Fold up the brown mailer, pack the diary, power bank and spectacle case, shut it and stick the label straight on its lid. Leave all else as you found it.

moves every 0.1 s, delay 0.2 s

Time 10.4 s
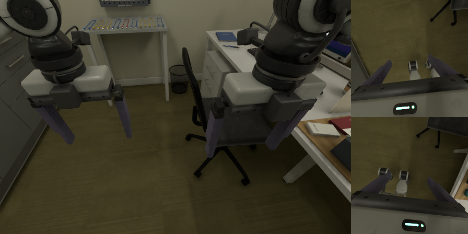C545 R538576300500600500599500514128e612521291 L457581311500600500599500514128e393524272

B461500500
B454500501
B447500501
B441500500
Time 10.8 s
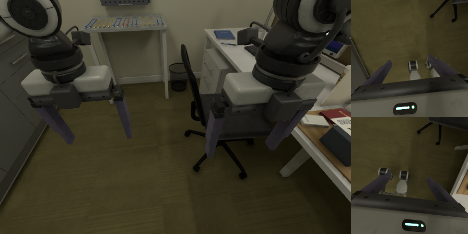C544 R538576300500600500599500514128e612522291 L457581311500600500599500514128e393524273

B436500500
B433500501
B432500501
B433500501
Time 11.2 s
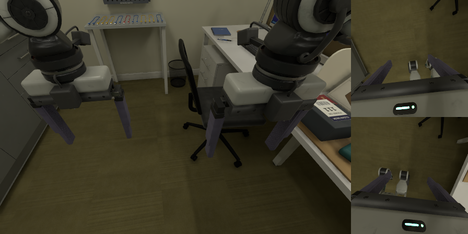C544 R538576300500600500599500514128e612522292 L457581311500600500599500514128e393524273

B434500500
B436500500
B441500500
B447500501
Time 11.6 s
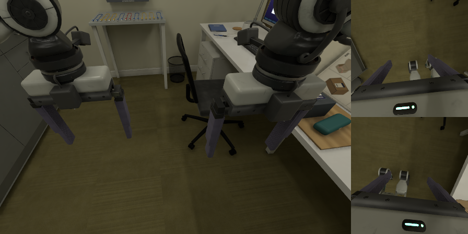C544 R538576300500600500599500514128e612522292 L457581311500600500599500514128e393524273

B453500501
B461500500
B470500500
B480500500
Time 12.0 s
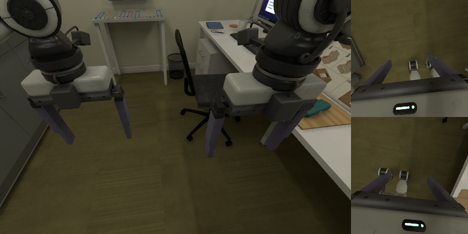C544 R538576300500600500599500514128e612522292 L457581311500600500599500514128e393524273

B489500500
B497500499
B500500494
B501500487
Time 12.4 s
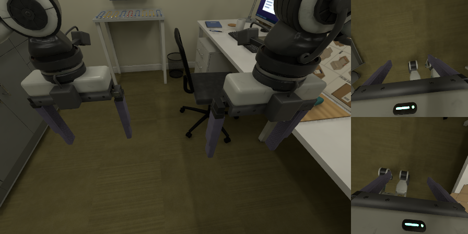C544 R538576300500600500599500514128e612522292 L457581311500600500599500514128e393524273

B500500480
B499500473
R501500500 L501500500 B499500467
B500500461
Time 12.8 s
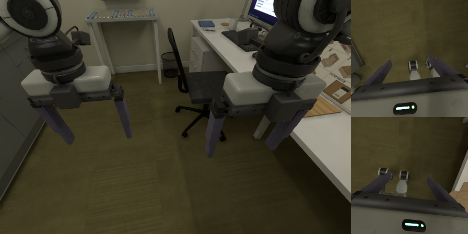C544 R538576300500600500599500514128e612522292 L457581311500600500599500514128e393524273

B500500455
B500500449
B500500443
B500500438
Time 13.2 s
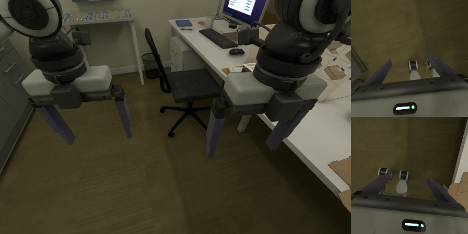C544 R538576300500600500599500514128e612522291 L457581311500600500599500514128e393524273

B500500434
R501500499 B500500430
L501500500 B500500427
B500500423
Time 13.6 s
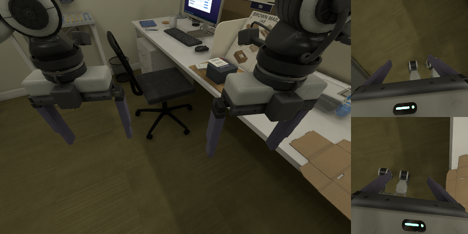C544 R539576300500600500599500514128e612522291 L457581311500600500599500514128e393524273

B500500421
B500500419
B500500417
B500500416
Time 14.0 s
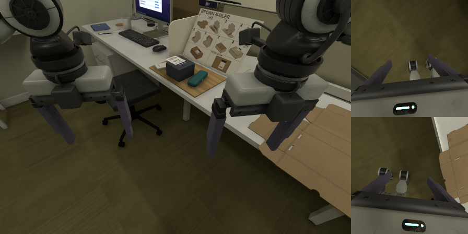C544 R539576300500600500599500514128e612522291 L457581311500600500599500514128e393524273

B500500416
B500500416
B500500416
B500500418
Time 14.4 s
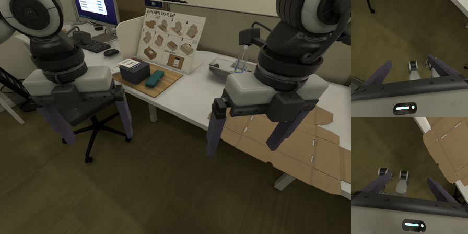C544 R539576300500600500599500514128e612522291 L457581311500600500599500514128e393524273

B500500420
B500500423
B500500425
B500500429
